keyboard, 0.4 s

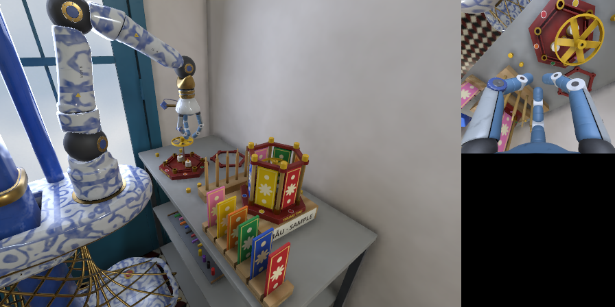R -157 338 822, 0 100 1, 54 0 84, 19, tips 0 -18 146, 14 8 146, -15 9 145. Base. Camera 542, 1 46 89, 100 -2 0

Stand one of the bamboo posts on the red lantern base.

> d44 r3 s75 e4 z5
